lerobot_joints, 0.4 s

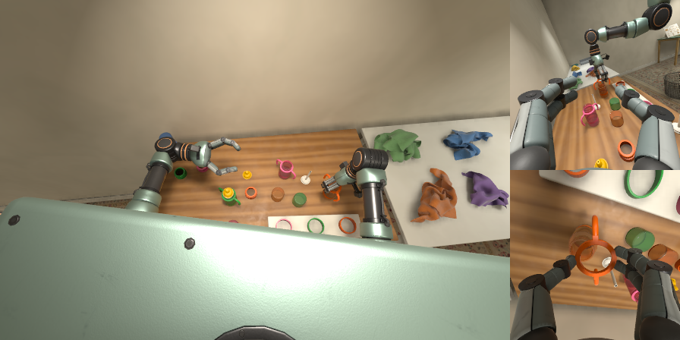R joints -1 9 97 12 -94 -115, 425 -274 140, 4 6 -100, -45 89 3, 53, tips 0 -35 145, 12 35 147, -12 35 146. L joints 4 15 74 104 -94 -31, 424 116 285, 0 -100 0, -94 0 -33, 55, tips 0 39 145, 12 -34 146, -12 -34 146. Torso joints 930. Base. Camera 114 7 874, 42 5 -91, 12 -99 0
{"right_j1.pos": -0.7, "right_j2.pos": 9.1, "right_j3.pos": 97.4, "right_j4.pos": 12.3, "right_j5.pos": -94.2, "right_j6.pos": -115.1, "right_grip.pos": 42, "right_thumb_x.pos": 0.0, "right_thumb_y.pos": -34.9, "right_thumb_z.pos": 145.1, "right_index_x.pos": 11.5, "right_index_y.pos": 35.1, "right_index_z.pos": 146.6, "right_middle_x.pos": -11.5, "right_middle_y.pos": 34.7, "right_middle_z.pos": 146.2, "left_j1.pos": 3.7, "left_j2.pos": 14.9, "left_j3.pos": 74.2, "left_j4.pos": 104.4, "left_j5.pos": -94.2, "left_j6.pos": -30.9, "left_grip.pos": 44, "left_thumb_x.pos": 0.0, "left_thumb_y.pos": 38.7, "left_thumb_z.pos": 145.0, "left_index_x.pos": 11.5, "left_index_y.pos": -33.7, "left_index_z.pos": 146.4, "left_middle_x.pos": -11.5, "left_middle_y.pos": -33.6, "left_middle_z.pos": 146.3, "t1.pos": 930.5, "forward.pos": 0.0, "left.pos": 0.0, "turn_left.pos": 0.0}

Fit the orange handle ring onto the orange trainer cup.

{"right_j1.pos": -0.2, "right_j2.pos": 4.1, "right_j3.pos": 94.5, "right_j4.pos": -3.6, "right_j5.pos": -90.5, "right_j6.pos": -117.0, "right_grip.pos": 30, "right_thumb_x.pos": 0.0, "right_thumb_y.pos": -21.0, "right_thumb_z.pos": 142.1, "right_index_x.pos": 11.5, "right_index_y.pos": 24.3, "right_index_z.pos": 145.2, "right_middle_x.pos": -11.5, "right_middle_y.pos": 24.1, "right_middle_z.pos": 144.4, "left_j1.pos": 3.7, "left_j2.pos": 14.9, "left_j3.pos": 74.3, "left_j4.pos": 104.3, "left_j5.pos": -94.2, "left_j6.pos": -30.9, "left_grip.pos": 43, "left_thumb_x.pos": 0.0, "left_thumb_y.pos": 36.9, "left_thumb_z.pos": 145.3, "left_index_x.pos": 11.5, "left_index_y.pos": -35.2, "left_index_z.pos": 147.1, "left_middle_x.pos": -11.5, "left_middle_y.pos": -35.4, "left_middle_z.pos": 147.0, "t1.pos": 930.5, "forward.pos": 0.0, "left.pos": -0.1, "turn_left.pos": 0.0}
